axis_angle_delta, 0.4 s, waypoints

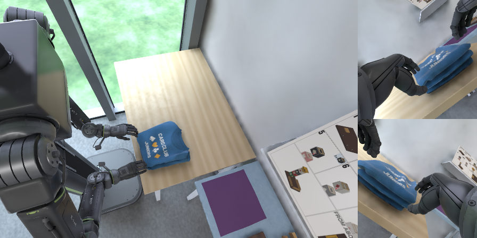R 267 -149 885, 57 13 -81, 81 5 58, 41, tips 12 13 105, 17 66 105, 3 67 105, -10 67 102, -23 69 92. L 265 8 885, 56 -16 -81, -81 10 -58, 42, tips 13 -12 104, 18 -67 105, 3 -67 105, -11 -67 103, -23 -69 92. Base. Camera 300 -397 1803, 22 42 -88, 94 -32 9

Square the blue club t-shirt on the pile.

right position: -0.9 -0.8 2.6; rotation: -0.04 1.00 0.00 6.5; gripper: 4.9; thumb: 0.0 -0.4 0.0; index: 0.0 0.4 0.0; middle: 0.0 0.3 0.0; ring: 0.0 0.4 0.0; little: 0.0 0.3 0.0
left position: -1.0 0.8 2.4; rotation: 0.14 0.99 0.01 6.2; gripper: 4.8; thumb: 0.0 0.3 0.0; index: 0.0 -0.3 0.0; middle: 0.0 -0.3 0.0; ring: 0.0 -0.3 0.0; little: 0.0 -0.3 0.0
base: 0.0 0.1 0.0
